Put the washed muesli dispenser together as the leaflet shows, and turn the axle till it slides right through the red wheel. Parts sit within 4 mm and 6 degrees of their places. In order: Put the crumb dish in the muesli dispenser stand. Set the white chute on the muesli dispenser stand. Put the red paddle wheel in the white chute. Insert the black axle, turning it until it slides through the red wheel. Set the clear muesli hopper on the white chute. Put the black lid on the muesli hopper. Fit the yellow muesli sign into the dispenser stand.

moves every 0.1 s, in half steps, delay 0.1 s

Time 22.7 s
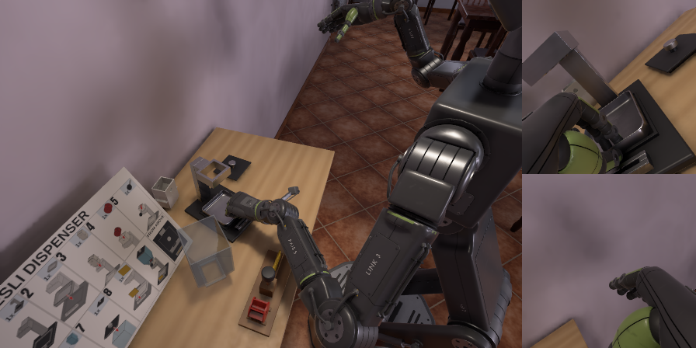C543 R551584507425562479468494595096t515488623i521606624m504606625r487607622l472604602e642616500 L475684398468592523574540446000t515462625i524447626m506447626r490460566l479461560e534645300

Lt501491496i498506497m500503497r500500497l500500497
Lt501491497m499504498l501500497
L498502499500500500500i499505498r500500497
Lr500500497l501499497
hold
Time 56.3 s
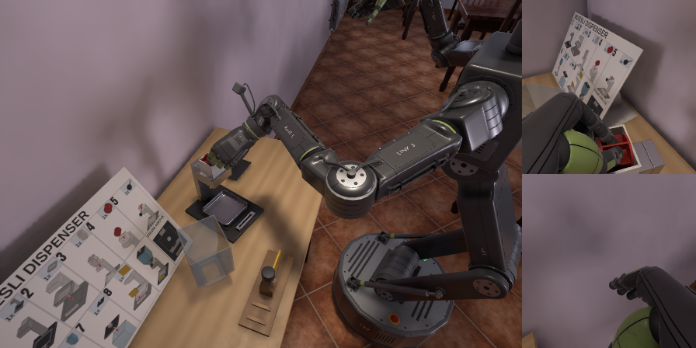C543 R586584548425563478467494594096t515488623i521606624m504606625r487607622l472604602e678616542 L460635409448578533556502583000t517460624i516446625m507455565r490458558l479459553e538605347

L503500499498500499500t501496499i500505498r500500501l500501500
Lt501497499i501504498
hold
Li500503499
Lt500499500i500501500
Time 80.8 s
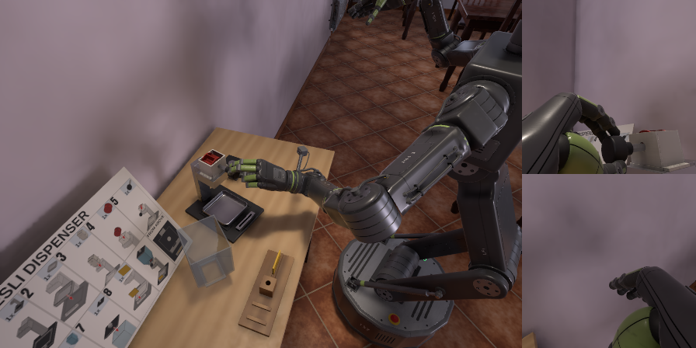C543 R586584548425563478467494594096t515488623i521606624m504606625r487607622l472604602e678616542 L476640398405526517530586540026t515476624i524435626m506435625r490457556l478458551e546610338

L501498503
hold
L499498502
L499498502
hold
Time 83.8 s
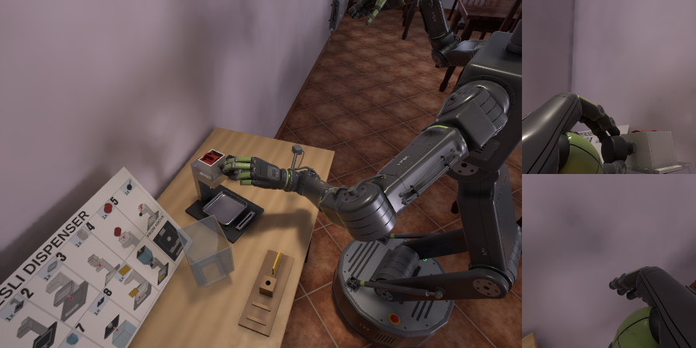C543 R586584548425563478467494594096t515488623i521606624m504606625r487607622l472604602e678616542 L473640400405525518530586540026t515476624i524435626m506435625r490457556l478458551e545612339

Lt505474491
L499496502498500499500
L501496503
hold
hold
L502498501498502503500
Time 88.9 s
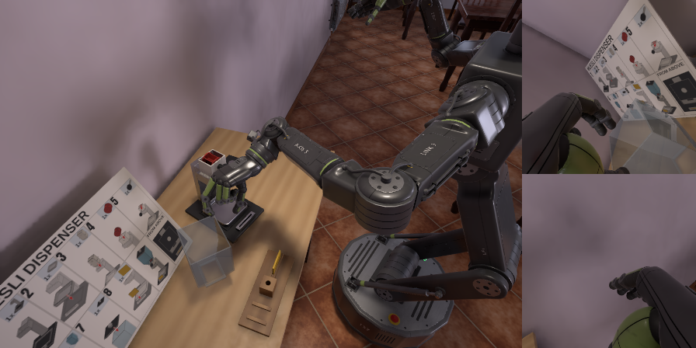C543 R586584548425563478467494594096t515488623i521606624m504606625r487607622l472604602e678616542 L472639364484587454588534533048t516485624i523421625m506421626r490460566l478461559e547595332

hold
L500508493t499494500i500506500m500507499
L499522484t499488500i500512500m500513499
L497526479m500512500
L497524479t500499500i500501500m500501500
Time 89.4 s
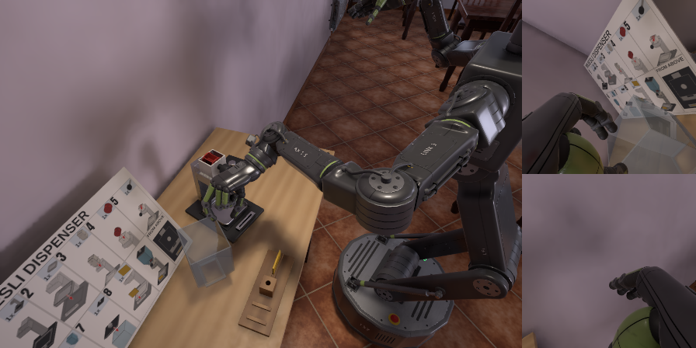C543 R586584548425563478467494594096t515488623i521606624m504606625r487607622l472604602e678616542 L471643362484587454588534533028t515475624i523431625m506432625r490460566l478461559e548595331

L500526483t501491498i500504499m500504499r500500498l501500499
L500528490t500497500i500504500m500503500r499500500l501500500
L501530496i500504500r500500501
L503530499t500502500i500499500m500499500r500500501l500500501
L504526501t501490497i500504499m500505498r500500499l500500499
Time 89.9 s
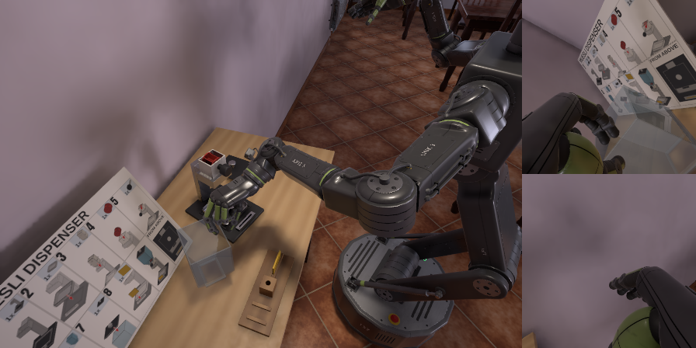C543 R586584548425563478467494594096t515488623i521606624m504606625r487607622l472604602e678616542 L470651359484587454588534533022t515471624i523434625m506435625r490460566l479461559e548596331

L504520501t500501500i500499500m501500500r500500499l500500501
L503510499t501493498i500504499m500504499r500500499l500500499
Lt501487496i499507498m500507498r500500497l500500497
Lt502479493i499510497m499510496l501500497
Lt501485495r500500497l501499497
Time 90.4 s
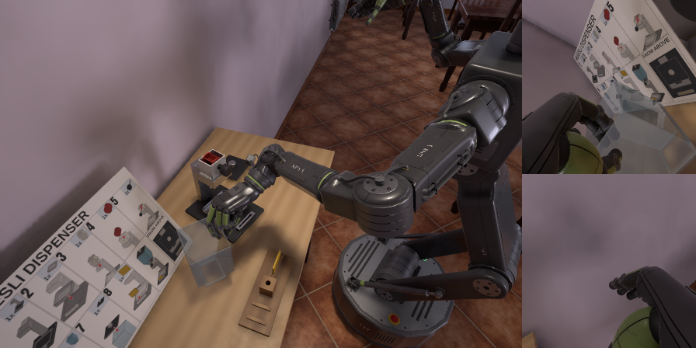C543 R586584548425563478467494594096t515488623i521606624m504606625r487607622l472604602e678616542 L470655359484587454588534533000t516457620i523442623m506442623r490460563l479461557e547597332

Lt499513504i501493502m500496502r500500503l500500503
Lt499509503i500495502m500499501r500500503l500500503
Lt500501501i500499501m500501500r500499500l500500501
Lt501490497i499506499m500506498r500500497l501500497
Lt501489497r500500497
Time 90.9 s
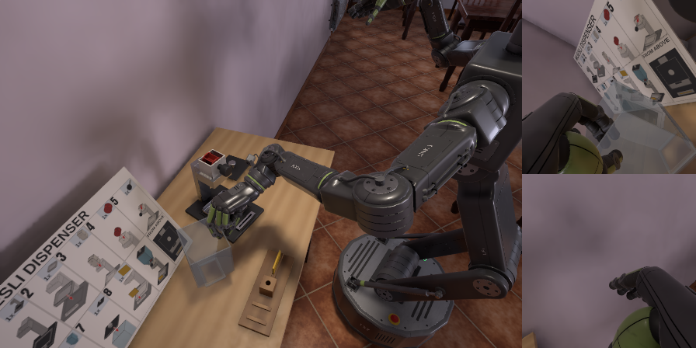C543 R586584548425563478467494594096t515488623i521606624m504606625r487607622l472604602e678616542 L470654359484587454588534533004t516460622i523440624m506443623r490460563l479460557e547597332

Li500504499m500505499r500500497l501500498
Lr500500497l500500498
Li500503499m500505498l500500498
L503492499t500494498m499506498r500499497l500500498
L503480499l500499498
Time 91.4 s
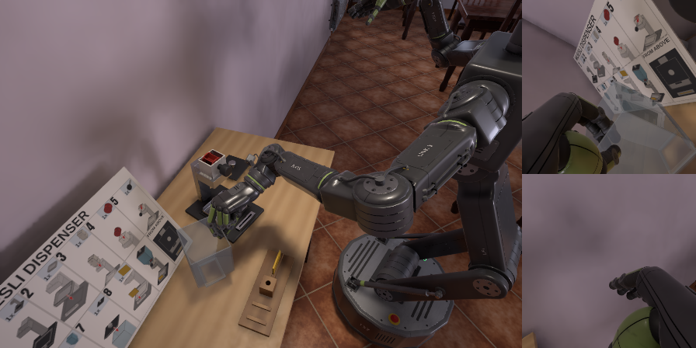C543 R586584548425563478467494594096t515488623i521606624m504606625r487607622l472604602e678616542 L470654359484587454588534533000t516458622i523443624m506444624r490460559l479460554e547597332

L503462502500504500500t500493498r500499498l500499498
L502446508500516500500r500499498
L500430514500526500500i499504499l500499499
L498418521499530502500t501491497m500507496r499499499l500499499
L496408527499534502500m500508496r499499499
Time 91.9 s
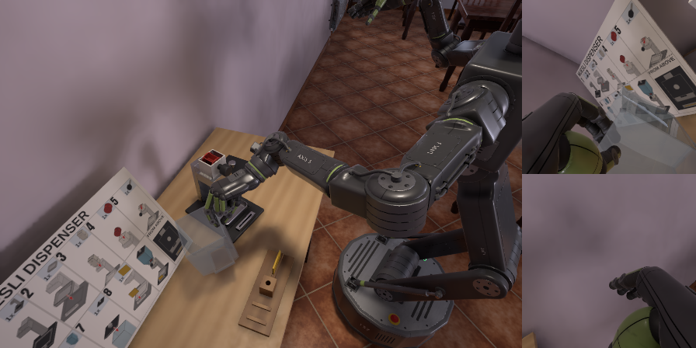C543 R586584548425563478467494594096t515488623i521606624m504606625r487607622l472604602e678616542 L470640362476587457592534518000t515458622i523443624m506444625r490458557l478459552e551590327

L493404532500536500500
L493402534500536500500
L496402538500536500500
L495404543500536500500
L497408544500536500500
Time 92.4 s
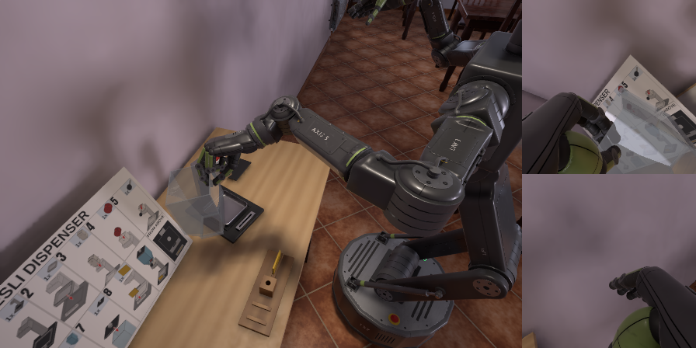C543 R586584548425563478467494594096t515488623i521606624m504606625r487607622l472604602e678616542 L467614372463587467593534486000t516459622i523443624m506444625r490458556l478458551e555584324

L499414548500536500500
L501422552501536503500
L504430554501536503500
L509440557500536500500
L513454560500534500500
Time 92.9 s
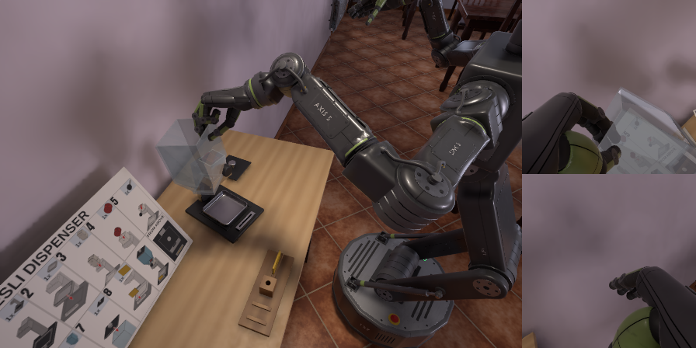C543 R586584548425563478467494594096t515488623i521606624m504606625r487607622l472604602e678616542 L467594387454587481583534455000t516459622i523443624m506444625r490458556l478458551e552587327

L515470559500534500500
L518482558499532502500
L518492551499528502500
L517498538502520501500
L511498520502510501500
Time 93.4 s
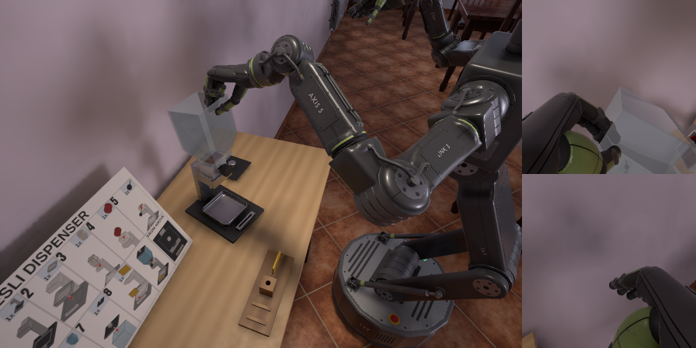C543 R586584548425563478467494594096t515488623i521606624m504606625r487607622l472604602e678616542 L470591401450587494568534435000t516459622i523443624m506444625r490458556l478458551e548590331

hold
hold
L504502498505502506500
L504506498508504513500
L507508497510506514500
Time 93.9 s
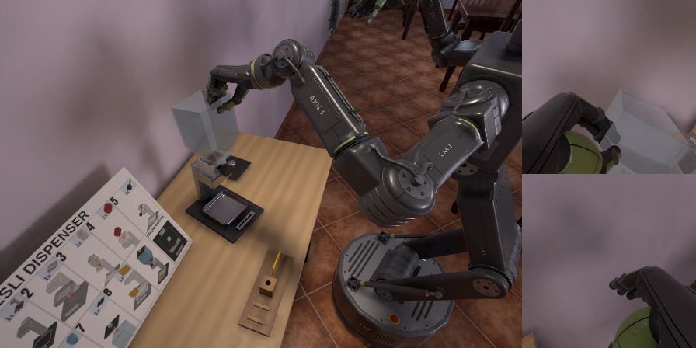C543 R586584548425563478467494594096t515488623i521606624m504606625r487607622l472604602e678616542 L470592402446584498564539434000t516459622i523443624m506444625r490458556l478458551e551587327

L508510498511506515500
L506512499510504514500
L506512499508504513500t502491497m500508496r500499500
L504508501507504507500
hold
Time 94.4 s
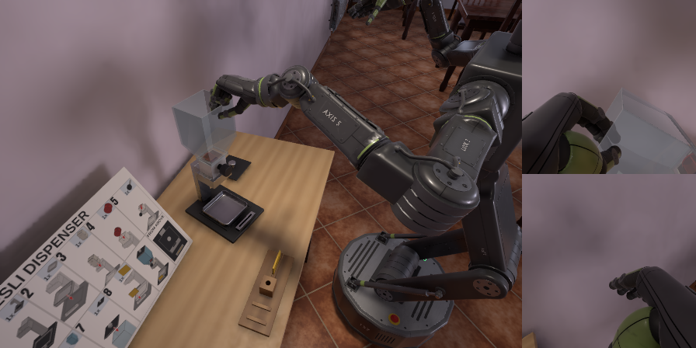C543 R586584548425563478467494594096t515488623i521606624m504606625r487607622l472604602e678616542 L470595402438578507557551435000t516459622i523443624m506444625r490457556l478458551e558581321

hold
hold
L506494499499500502500
hold
L501498498501500503500
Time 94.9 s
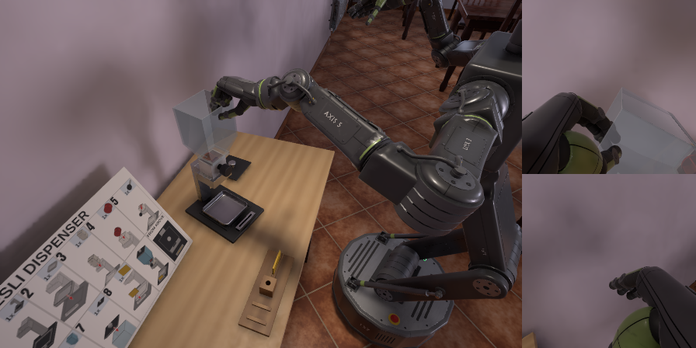C543 R586584548425563478467494594096t515488623i521606624m504606625r487607622l472604602e678616542 L471595402437578507556551435000t516459622i523443624m507444625r490457556l478458551e559581321

L501504498501500506500i500503500m499509495
L502506497
L506506499
L504506501
L504506501
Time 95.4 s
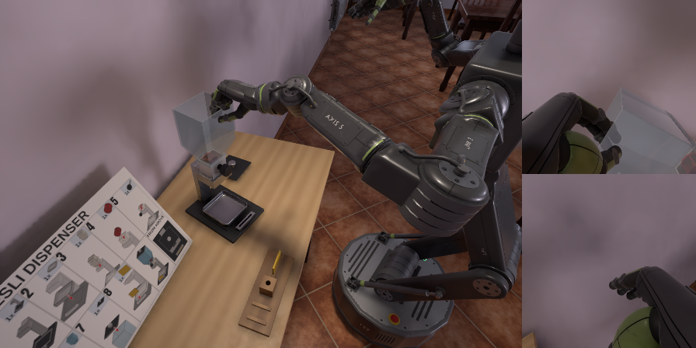C543 R586584548425563478467494594096t515488623i521606624m504606625r487607622l472604602e678616542 L470597402436576507555553435000t516459623i523443625m506444625r490457556l478458551e559580321

L503506499
L503504499
L504502501
hold
L502502501
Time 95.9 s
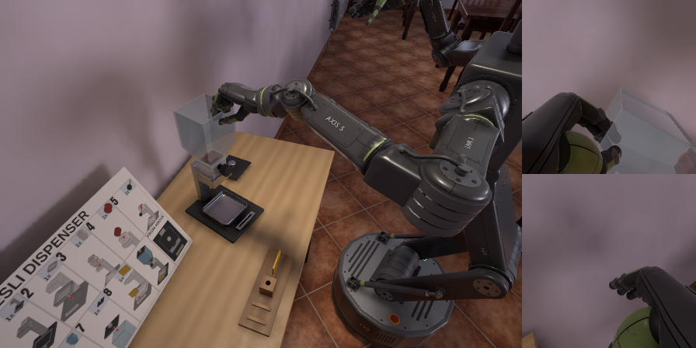C543 R586584548425563478467494594096t515488623i521606624m504606625r487607622l472604602e678616542 L470599402436576507555553435000t516459622i523443625m506444625r490457556l478458551e560580321

hold
L503496499
hold
hold
hold
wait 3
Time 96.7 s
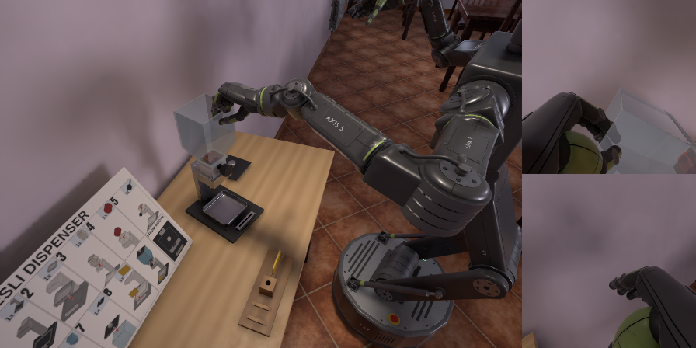C543 R586584548425563478467494594096t515488623i521606624m504606625r487607622l472604602e678616542 L470598402436576507555553435000t516459623i523443625m506444625r490457556l478458551e560580321

hold
Lt501492497
L502500501t501496499i500502500m500504498
L501502503t500501500i500499500m500499500
Lt500502500i500498500m500498500
Lt500504500i500496500m500496500
Lt500514501i500488500m500487500r500501502l500501501
L503494499t500527501i500479500m500478500r500503504l501503503
L504478498t499522501i500484500m500482500r500502506l501502505
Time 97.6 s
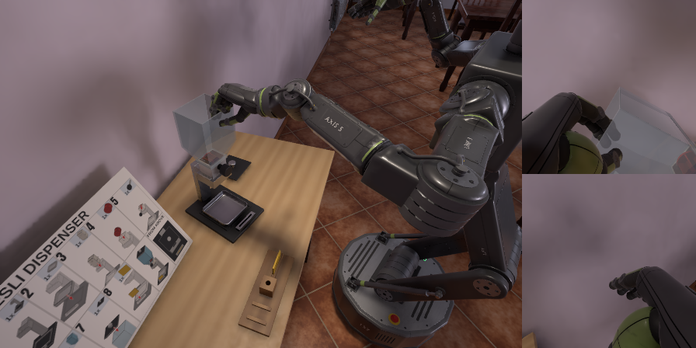C543 R586584549425563478467494594096t515488623i521606624m504606625r487607622l472604602e678616542 L470599402436576507555553435019t516468623i523434625m507435625r490458557l478459552e559580321

L504462501t499513501r500501505
L513454513498502499500m500498500r500501503l500500502
L523456530495504497500r500501503l500500502
L538478555490506493500r500500502
L546508575488508489500r500500502
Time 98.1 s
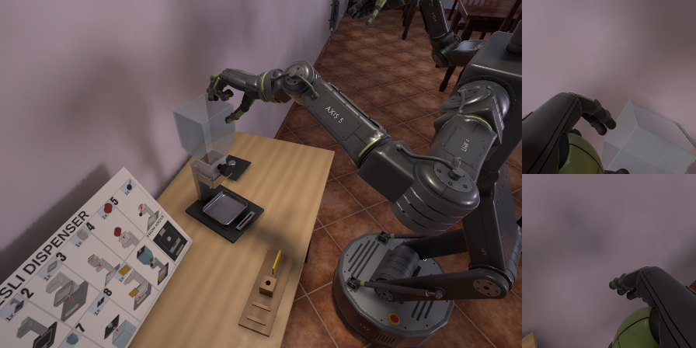C543 R586584548425563478467494594096t515488623i521606624m504606625r487607622l472604602e678616542 L472591405437577507555551434050t515486625i523421625m507421625r490460563l478461557e556583323

L542536580488508489500r500500502l501500502
L535554577487506491500
L526568571488504492500
L517576567490504490500
L510580563490504490500
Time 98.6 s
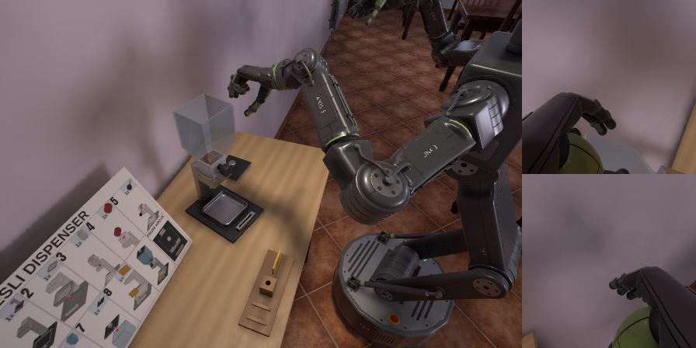C543 R586584549425563478467494594096t515488623i521606624m504606625r487607622l472604602e678616542 L483604427445584501555536424050t515486625i523421625m507421625r490460566l479461559e541599340

L505584559491504492500e475540554
L500588556491504492500
L495588553491504492500
L491590549490502490500
L487588547490502490500
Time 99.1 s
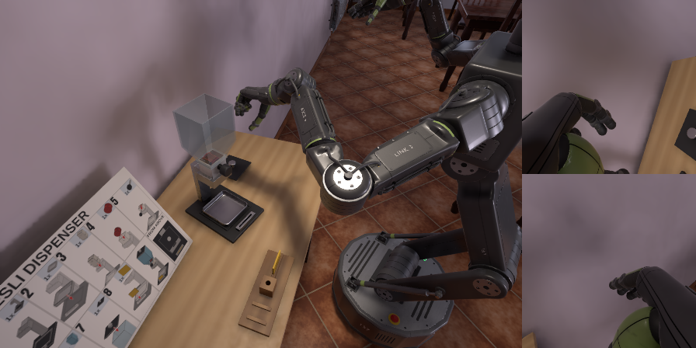C543 R586584549425563478467494594096t515488623i521606624m504606625r487607622l472604602e678616542 L483626442452588495554525420050t515486625i523421625m507421625r490460566l479461559e537608352

L483588546491502492500
L479590544491502492500
L478588543490502490500
L475584541490502490500
L474576538492502490500
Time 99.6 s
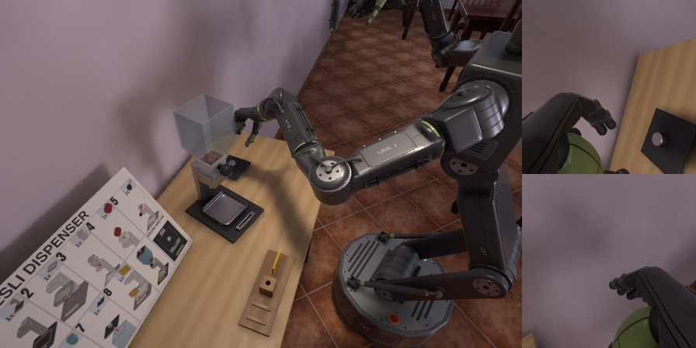C543 R586584549425563478467494594096t515488623i521606624m504606625r487607622l472604602e678616542 L477654456462591486555510417050t515486625i523421625m507421625r490460566l479461559e535621372

L476566532494502491500
L477554526493500493500
L481542521493500495500
L489522512
L498506503
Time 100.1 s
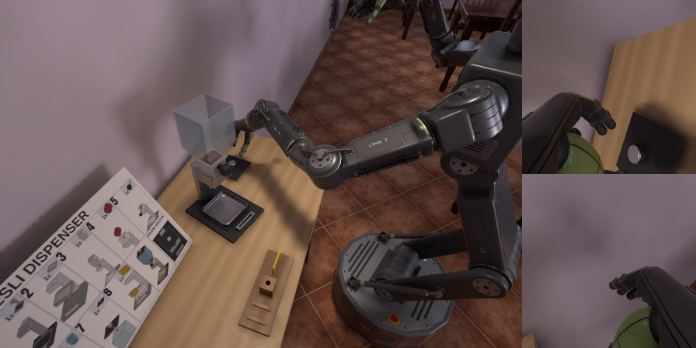C543 R586584549425563478467494594096t515488623i521606624m504606625r487607622l472604602e678616542 L471670463468593479555500416050t515486625i523421625m507421625r490460566l479461559e535624385

hold
hold
hold
hold
hold
L499498497
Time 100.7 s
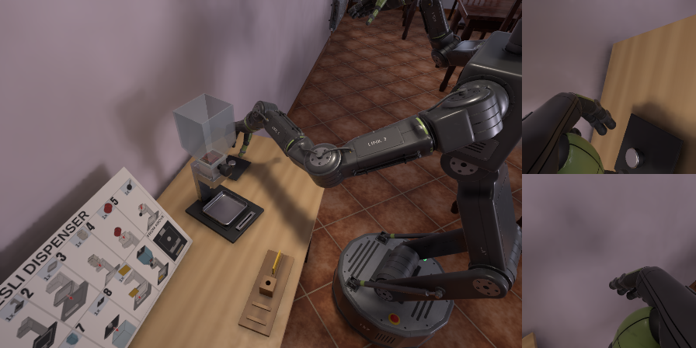C543 R586584549425563478467494594096t515488623i521606624m504606625r487607622l472604602e678616542 L471670464468593480554500416050t515486625i523421625m507421625r490460566l479461559e535624385

hold
hold
hold
L497514493t500497500i500501500m500501500e499498502
L495530487500502500500t500492499i500504500m500503500r500499498l500500499
L493536485503502499500t500497499i500501500m500501500r500499500l500500501
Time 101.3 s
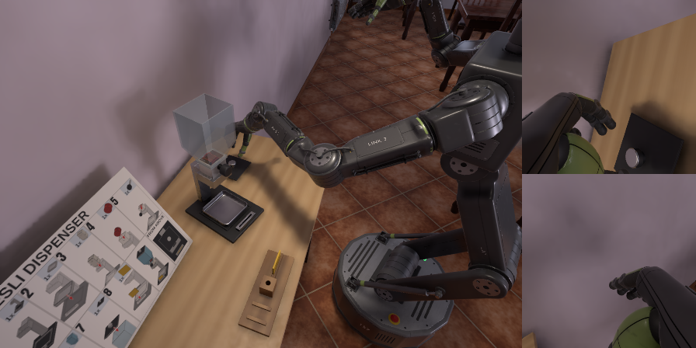C543 R586584549425563478467494594096t515488623i521606624m504606625r487607622l472604602e678616542 L470673463468592479554500416048t515485625i523422625m507421625r490460566l479461559e535624385

L492538487t500492499i500505500m500504500r500500498l500500499
L491534489t500502500i501500500m500501500r500500501l500500501
L491528492
L495522494i500498500
L496516495
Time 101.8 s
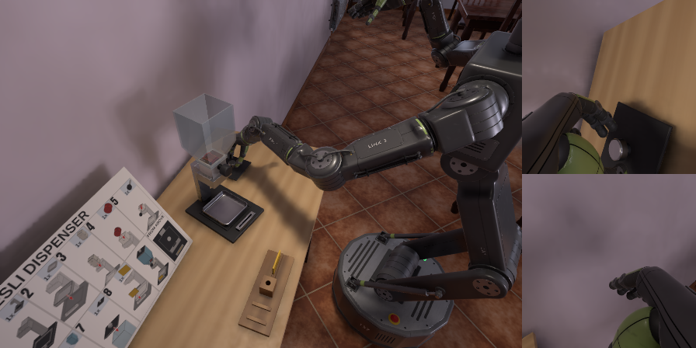C543 R586584549425563478467494594096t515488623i521606624m504606625r487607622l472604602e678616542 L467682460468593481554501416043t515482624i524424625m507424625r490460566l479461560e537627386

hold
hold
hold
hold
Lt500495500i500505500m500505500
hold
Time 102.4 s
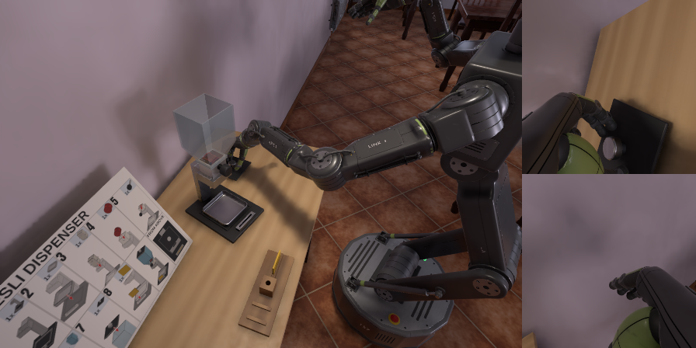C543 R586584549425563478467494594096t515488623i521606624m504606625r487607622l472604602e678616542 L466684460468593481554501416044t515483624i524424625m507424625r490460566l479461560e537627386

Li500505500m500505500
Lt500496500i500505500m500505500
Li500505500m500505500
Lt500497500i500505500m500505500
Lt500497500i500505500m500505500
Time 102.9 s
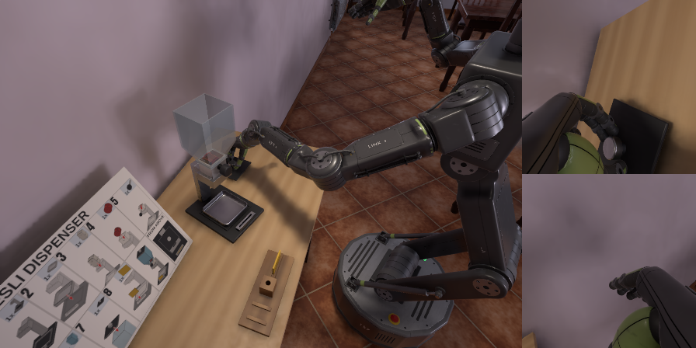C543 R586584549425563478467494594096t515488623i521606624m504606625r487607622l472604602e678616542 L466684460468593481554501416028t515476624i524432625m507433625r490460566l479461560e537627386

Lt500496500i500505500m500505500
Li500505500m500505500
L502498497t500499500i500501500m499500500
Lt501492498i499503498m500503498r500500499l500500499
Lt501483496i499507498m499506497r500500497l501500497
L501496498t502478493i498510497m500509496
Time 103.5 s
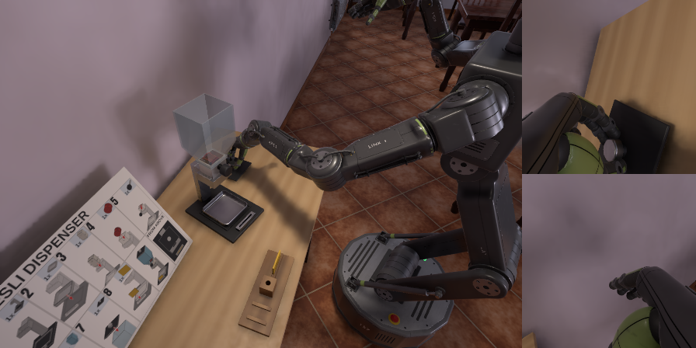C543 R586584549425563478467494594096t515488623i521606624m504606625r487607622l472604602e678616542 L466684460468593481554501416022t515474624i524436625m506437625r490460566l478461559e537627386

L502482501t502480494r500500497l501499497
L503464502t502480494i498512496m500511496r500500497l501500497
L511444502500502500500r500500497l501500498
L516430501500504500500r500500497l500500498
L521412502500504500500r500500497l500500498
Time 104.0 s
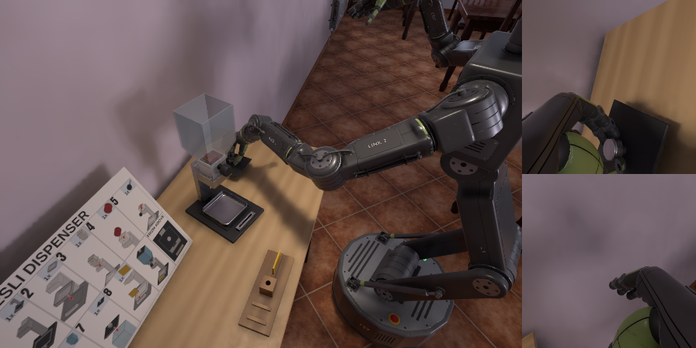C543 R586584549425563478467494594096t515488623i521606624m504606625r487607622l472604602e678616542 L467678460468593481553501415020t515472624i523437625m507438625r490460561l479461555e536625384

L522400500500504500500
L524396497500504500500r500499497l500499498
L522392496500504500500e485460487
L520390492500504500500e483454489
L518390488498504499500
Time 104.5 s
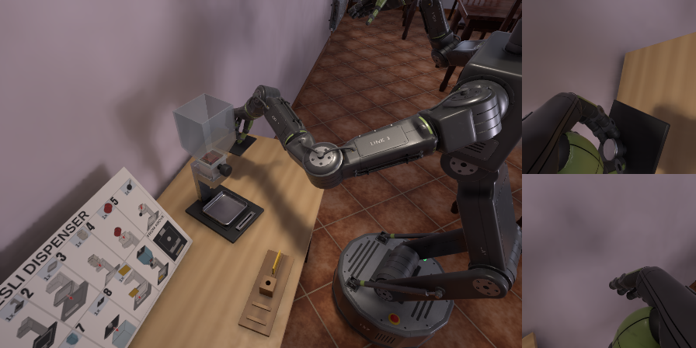C543 R586584549425563478467494594096t515488623i521606624m504606625r487607622l472604602e678616542 L473649460467593483549501413020t515472624i523437625m507438625r490459557l479460552e531614377

L517390485499504497500r499499499l500499499
L514390483501504498500
L514392480500504500500
L513392475r500498499
L509390470500502500500
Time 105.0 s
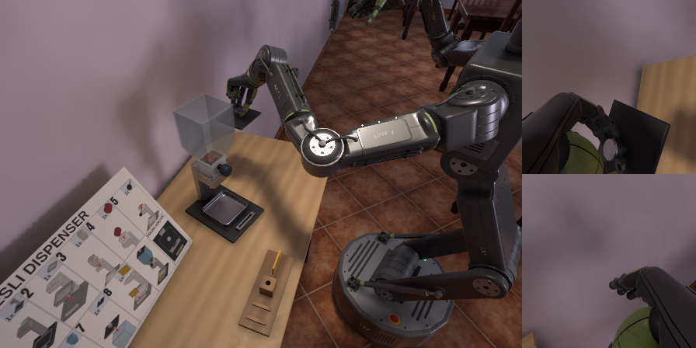C543 R586584549425563478467494594096t515488623i521606624m504606625r487607622l472604602e678616542 L477619455466593484546501411020t515472624i523437625m507438625r490458556l478459551e529603376

L504394466500504500500
L500396461500504500500
L497400454498504499500
L492404444e498448489
L486410435500502500500
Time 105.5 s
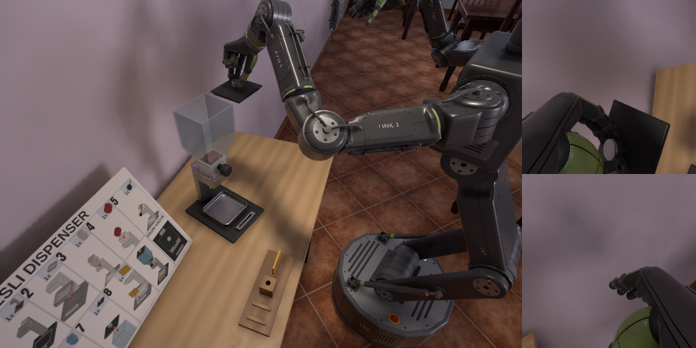C543 R586584549425563478467494594096t515488623i521606624m504606625r487607622l472604602e678616542 L477592445466593485543501409020t515472624i523437625m507438625r490457556l478459551e528590374

L477422424500504500500
L469440418
L461464412500502500500t501479494i499511497m499510496
L458486416500502500500
L459504426
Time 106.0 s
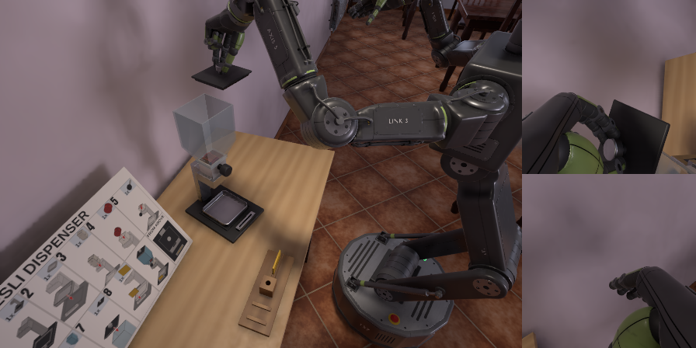C543 R586584549425563478467494594096t515488623i521606624m504606625r487607622l472604602e678616542 L469576423466593486540501408020t515472624i524437625m506438625r490457556l478459551e529583367

L462514438
L469520450
L478518461
L490508479
hold
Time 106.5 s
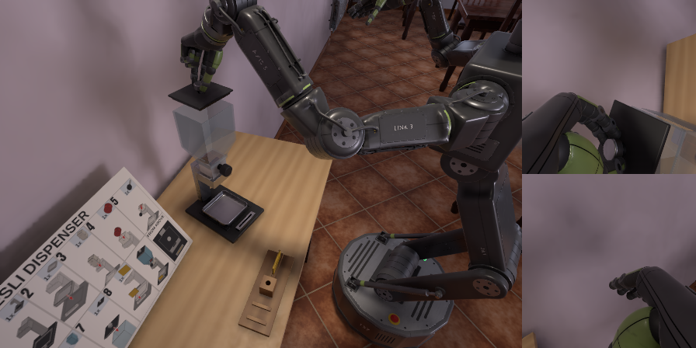C543 R586584548425563478467494594096t515488623i521606624m504606625r487607622l472604602e678616542 L459581409466593486540501408020t515472624i524437625m506438625r490457556l478459551e530584362

hold
hold
hold
hold
L506496502
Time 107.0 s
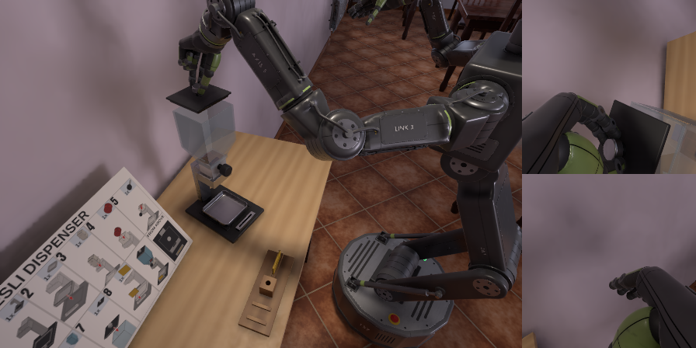C543 R586584548425563478467494594096t515488623i521606624m504606625r487607622l472604602e678616542 L459581409466593486540501408020t515472624i524437625m506438625r490457556l478459551e530584362

hold
hold
hold
L504498501501500498500
L506500502502500494500
L508502503503502492500
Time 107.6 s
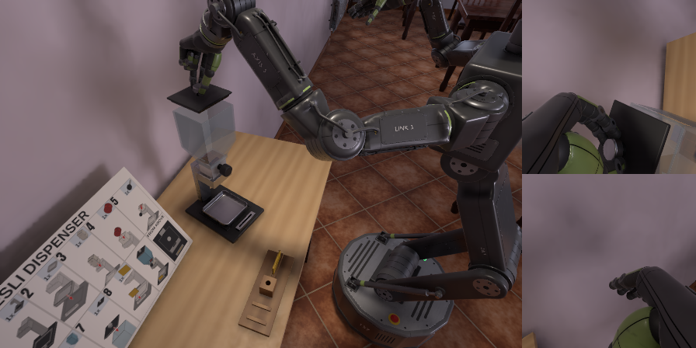C543 R586584548425563478467494594096t515488623i521606624m504606625r487607622l472604602e678616542 L460581409468594486540500408020t515472624i524437625m506438625r490457556l478459551e530584363

L506504502503502492500
L504506501502500494500
L504506501502500497500
L504506501502500497500
L503506499503500495500
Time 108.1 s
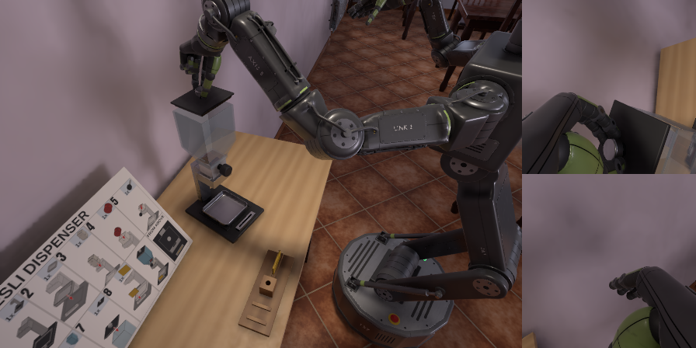C543 R586584548425563478467494594096t515488623i521606624m504606625r487607622l472604602e678616542 L461583410472595489539500408020t515472624i524437625m506438625r490457556l478459551e530585363

L503506499
L504504501
L504502501500500500500
L503502499
L500502500
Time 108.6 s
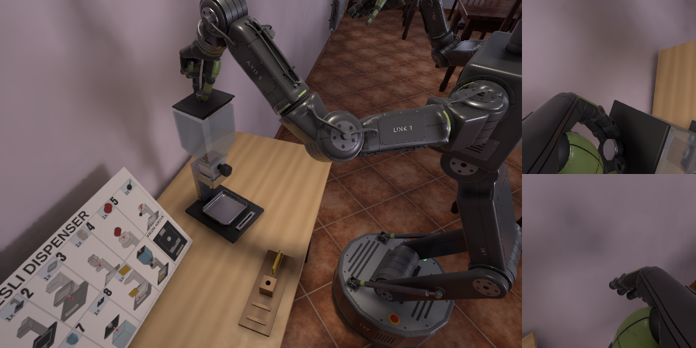C543 R586584548425563478467494594096t515488623i521606624m504606625r487607622l472604602e678616542 L461586410475596490539501408020t515472624i524437625m506438625r490457556l478459551e530586363

L498500499
L498502499499500502500
L503504499499500504500
L507506500498500506500
L507504500499500509500
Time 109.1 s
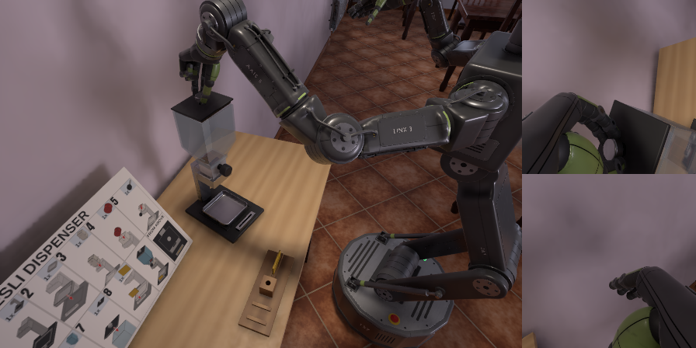C543 R586584548425563478467494594096t515488623i521606624m504606625r487607622l472604602e678616542 L460587410472595489539501408020t515472624i524437625m506438625r490457556l478459551e530587361

L509506501499500509500
L509506501
L506504499501500503500
L504500501
hold
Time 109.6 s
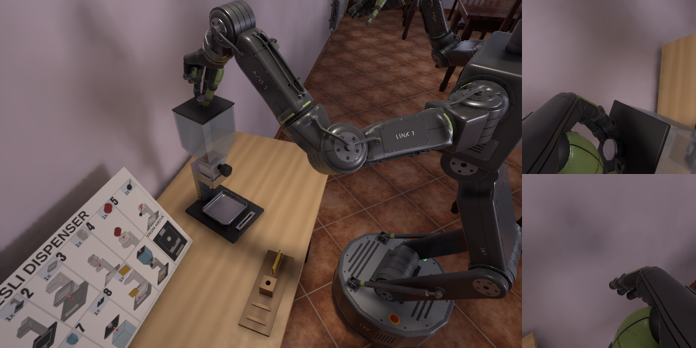C543 R586584548425563478467494594096t515488623i521606624m504606625r487607622l472604602e678616542 L461589410468594489539503408019t515472624i524437625m506438625r490457556l478459551e531590358

hold
L503498499t501484495i498509497m500508497
Lt500495499i499503499m500503499
Lt500501500i500499500m500499500
L504496501t500503500i500497500m500497500
Lt500504500i500495500m500495500
L503494499t500511500i500487500m500487500r500502504l500500503
L506480499t501507500i500490500m500489500l500501503
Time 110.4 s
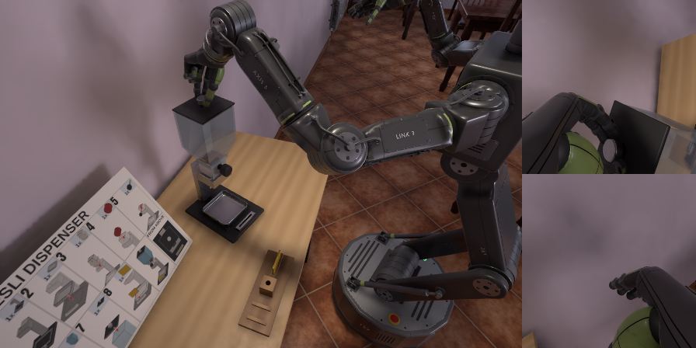C543 R586584548425563478467494594096t515488623i521606624m504606625r487607622l472604602e678616542 L461589410468594489539502408028t514476624i524433626m506433625r490457556l478459551e531589358

L510466500m500493500r500502507l501502506
L524460490500496500500m500499500r500500504l500501504
L537462474499490502500t500499500r500500504l500500503
L553478454499484502500l500500502
L567500441499480502500r500500502e534508422
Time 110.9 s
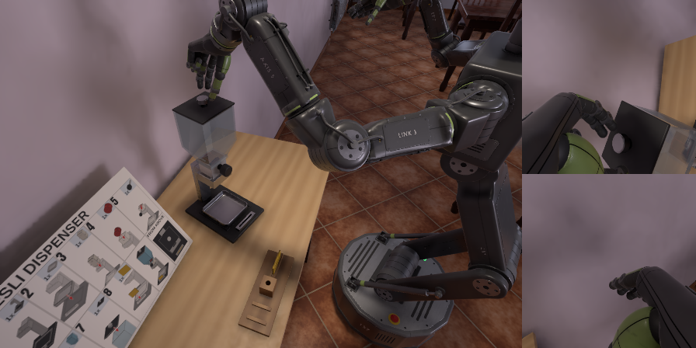C543 R586584549425563478467494594096t515488623i521606624m504606625r487607622l472604602e678616542 L468581405468594486545502411042t515482624i524424626m506424625r490459564l478460557e533588354

L569524438497478501500r500500502
L565544440497478501500l501500501
L558560447497480501500r500501501
L553568451497482501500
L550574455497482501500l500501501
